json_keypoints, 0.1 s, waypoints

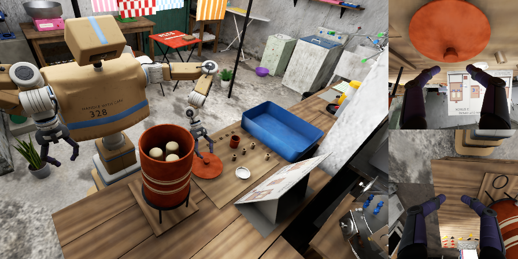R 311 -255 305, 12 0 -99, 0 100 0, 30, tips 0 -23 146, 0 23 146. L 438 341 93, 64 0 -77, 0 100 0, 52, tips 0 34 146, 0 -34 147. Base. Camera 948 -236 907, -56 51 -65, 62 78 9
{"right": {"points": [296.2, -254.4, 424.2, 311.1, -279.9, 305.3, 311.0, -230.0, 305.0], "thumb": [0.0, -23.2, 145.9], "index": [0.0, 23.4, 146.4]}, "left": {"points": [361.1, 340.7, 184.4, 438.2, 376.9, 92.4, 438.5, 304.7, 92.6], "thumb": [0.0, 34.5, 146.0], "index": [0.0, -34.3, 146.7]}, "base": [0.0, 0.0, 0.000]}

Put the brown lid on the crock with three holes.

{"right": {"points": [296.4, -254.2, 424.4, 311.5, -280.0, 305.4, 310.6, -229.0, 305.1], "thumb": [0.0, -22.8, 145.2], "index": [0.0, 23.3, 146.3]}, "left": {"points": [370.3, 336.1, 152.4, 447.3, 372.3, 60.4, 447.7, 300.1, 60.6], "thumb": [0.0, 33.6, 146.0], "index": [0.0, -34.4, 146.7]}, "base": [0.1, -0.7, 0.000]}
